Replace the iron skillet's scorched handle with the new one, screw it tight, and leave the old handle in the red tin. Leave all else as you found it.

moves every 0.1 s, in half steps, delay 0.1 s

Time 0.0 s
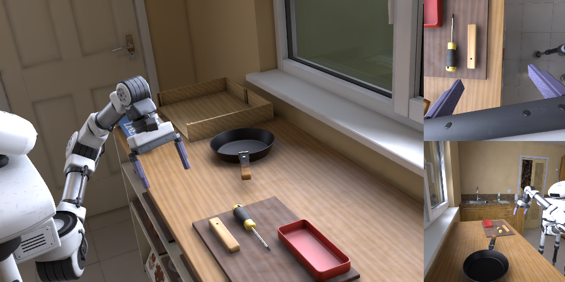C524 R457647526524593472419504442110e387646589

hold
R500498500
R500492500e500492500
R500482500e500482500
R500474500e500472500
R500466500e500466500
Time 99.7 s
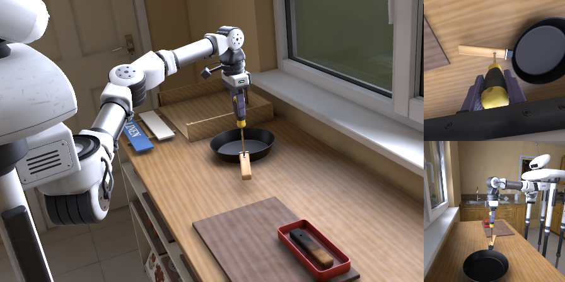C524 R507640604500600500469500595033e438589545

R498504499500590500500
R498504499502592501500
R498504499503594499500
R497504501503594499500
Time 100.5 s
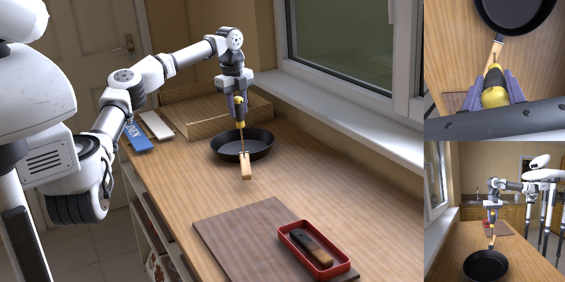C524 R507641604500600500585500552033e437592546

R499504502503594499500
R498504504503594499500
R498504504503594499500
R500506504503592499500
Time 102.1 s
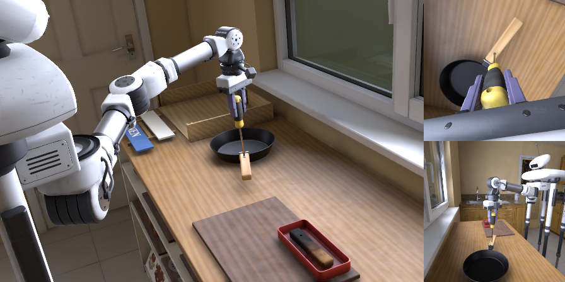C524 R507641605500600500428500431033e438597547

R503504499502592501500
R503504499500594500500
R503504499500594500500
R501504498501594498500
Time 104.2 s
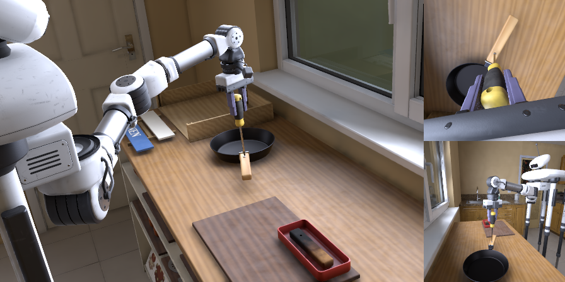C524 R507640605500600500432500427033e438596547

R497498501497382501500
R498498499498382499500
R499500497498382499500
R498500499497380501500
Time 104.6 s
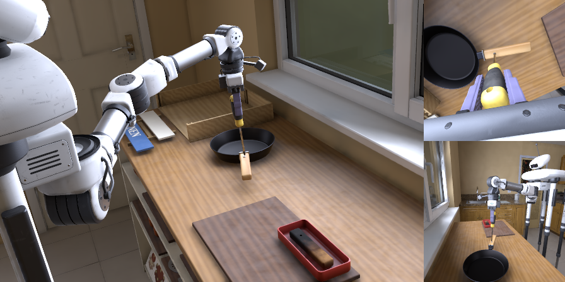C524 R507640605501600500514499401033e438595547

R499500497497380501500
R501500498497382501500
R499500497497382501500
R501498498497382501500
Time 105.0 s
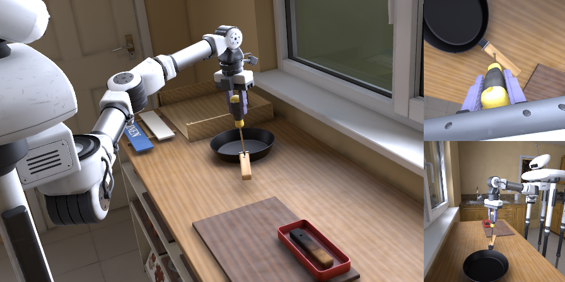C524 R506640605501600500587499450033e437594547

R501498498497382501500
R503500499497382501500
R503500499497382501500
R501500498497380501500
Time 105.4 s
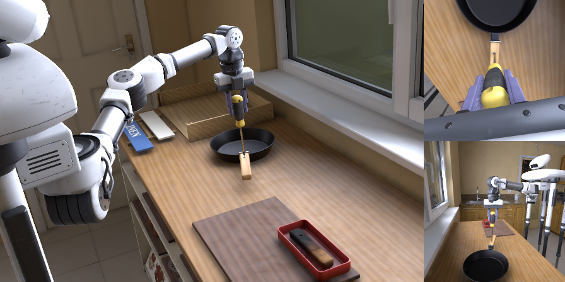C524 R507640604501600500593500536033e437592546

R501502498497388501500
R500506500499432502500
R500510500500484500500
R500508500500546500500
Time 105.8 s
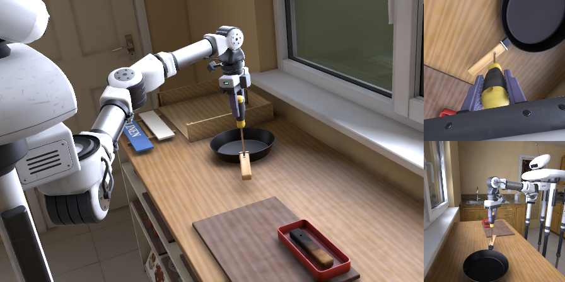C524 R507640604500600500546500589033e438591546

R497504501502594501500
R497504501503616499500
R497504501503620499500
R499504502503620499500
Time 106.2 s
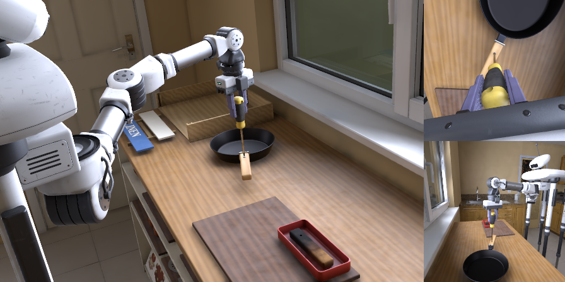C524 R507641604500600500585500552033e437593546

R501504503502620501500
R501504503503620499500
R501504503503620499500
R500504504503620499500
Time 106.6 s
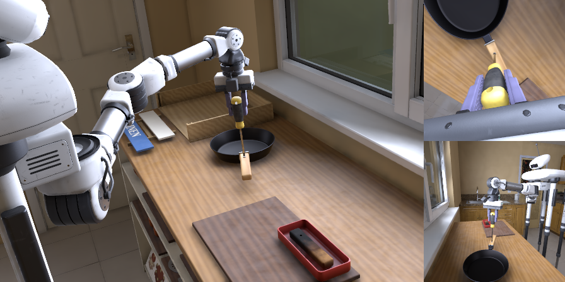C524 R506641604500600500594500466033e437594547

R501504503503620499500
R501504503503622499500
R503504504501622498500
R503504504501620498500
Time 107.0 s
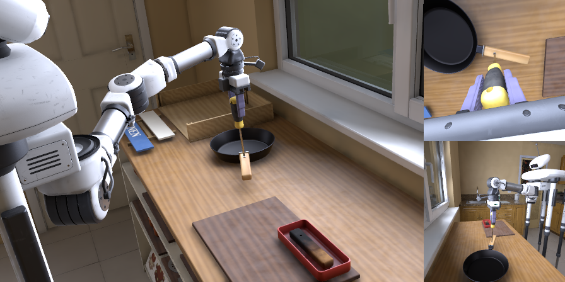C524 R506641605500600500532500405033e438596547

R504504502503620499500
R503504499504620497500
R503504499501620498500
R504504500501620498500
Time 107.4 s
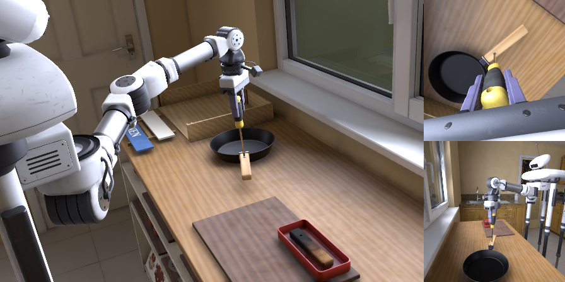C524 R507641605500600500455500411033e438597547

R504504500501620498500
R503504499501622498500
R502504496503622499500
R502504496503620499500
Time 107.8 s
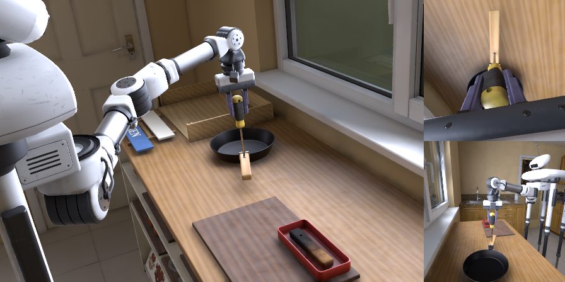C524 R507641605500600500400500490033e439598547

R501504498500612500500
R501504498500570500500
R501504498500526500500
hold
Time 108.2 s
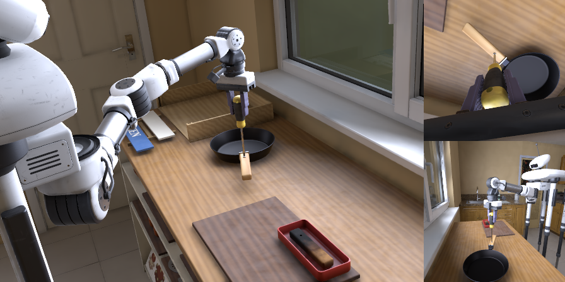C524 R507641605500600500420500560033e438598548

hold
R500498500
R500492500498492499500
R500492500498452499500
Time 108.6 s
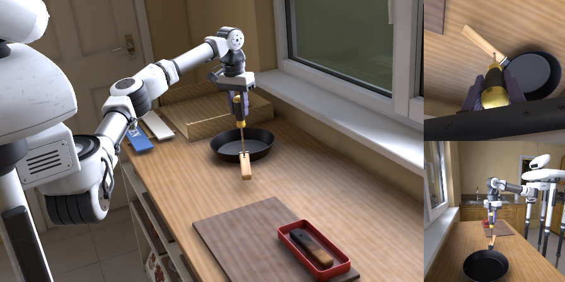C524 R507641605500600500421500561033e438598547

R500494500497406501500
R499498502497386501500
R501500503497382501500
R499500502497382501500
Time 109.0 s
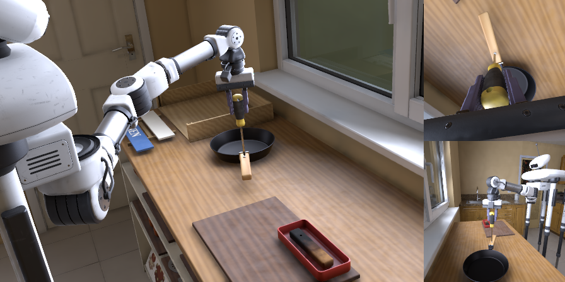C524 R507640605500600500400500497033e439597547

R500500500497382501500
R498500499498382499500
R498500499498382499500
R497498501497382501500
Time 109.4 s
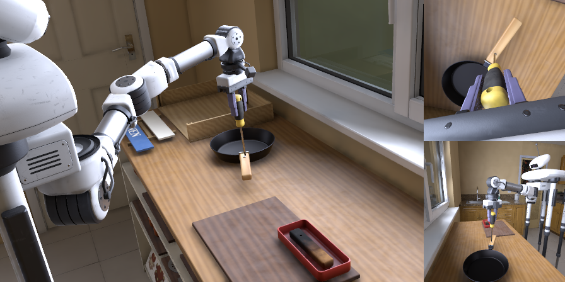C524 R507640605501600500440500420033e438597547

R497498501497380501500
R498500499497380501500
R498500499497382501500
R498500499497382501500
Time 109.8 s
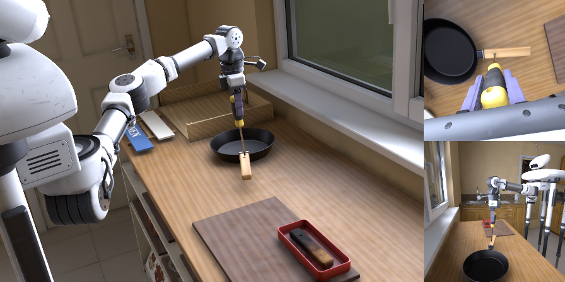C524 R507640605500600500526499403033e438595547

R499500497497382501500
R499498497497382501500
R499498497497382501500
R501500498499380502500
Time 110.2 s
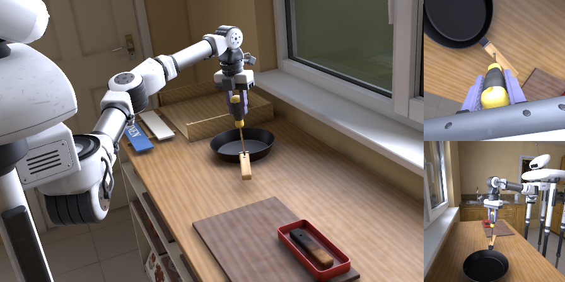C524 R506640605500600499591499460033e437594547

R501500498499380502500
R501500498497382501500
R501500498498382499500
R503500499498382499500
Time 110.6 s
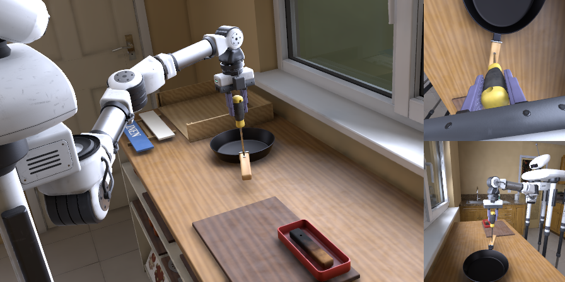C524 R507640604500600500588500547033e437593546

R503502499497390501500
R503506499497430501500
R500510500500484500500
R498506499500546500500
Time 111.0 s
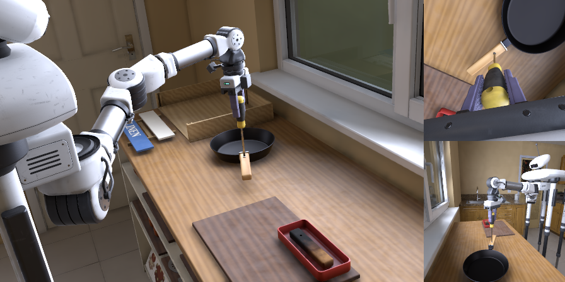C524 R507641604500600500543500590033e438592546

R497504501501594498500
R499504502503616499500
R499504502503620499500
R499504502503620499500
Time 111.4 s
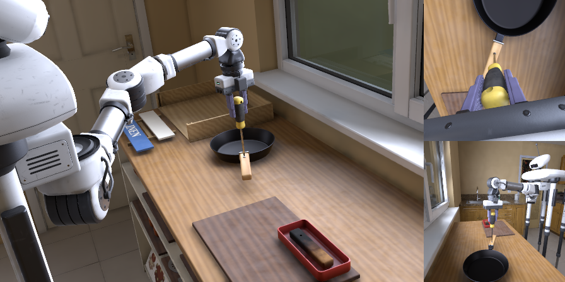C524 R507641604500600500585500552033e437593546

R498504504503620499500
R500504504503620499500
R501504503503620499500
R501504503503622499500
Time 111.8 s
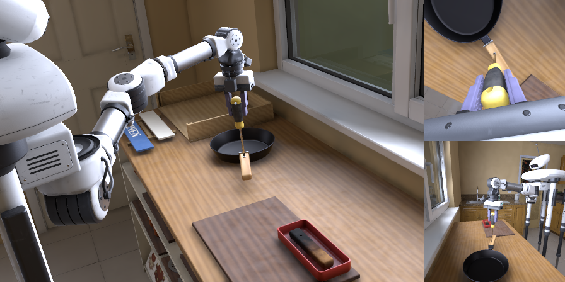C524 R506641605500600499594500466033e437595547

R501504503503622499500
R503504504504620497500
R503504504502620496500
R504504502501620498500
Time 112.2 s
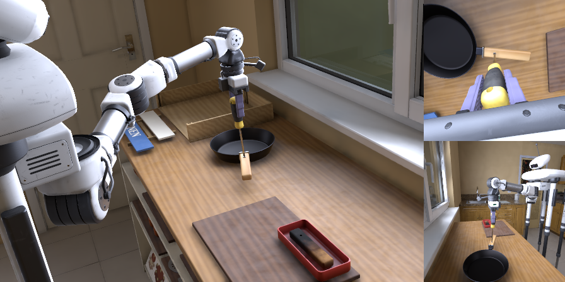C524 R506641605500600500521500402033e438596547

R504504500503620499500
R504504500504620497500
R504504502501620498500
R504504500501622498500
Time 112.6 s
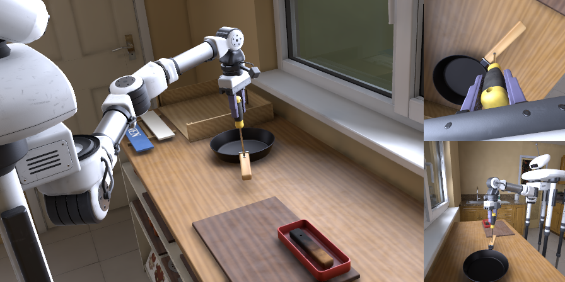C524 R507641605500600500437500423033e438597547

R503504499501622498500
R503504499501620498500
R504504497501620498500
R502504496501620498500
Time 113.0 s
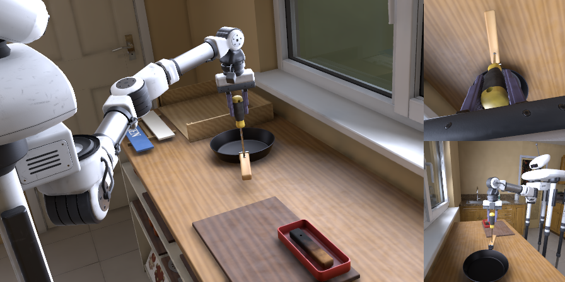C524 R507641605500600500400500501033e439598547

R502504496501612498500
R501504498501572498500
hold
hold
